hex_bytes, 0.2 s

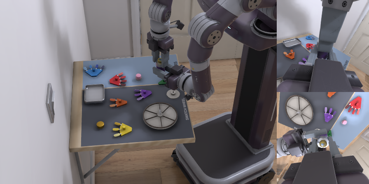R 47 1067 1258, 1 100 1, -67 0 74, 37. L 45 1109 1263, -67 14 73, 74 0 67, 33. Base. Camera 1244, -2 70 71, 100 3 0

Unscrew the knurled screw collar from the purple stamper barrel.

8008008007F98072FAFFF800800800800800800FFF800800800
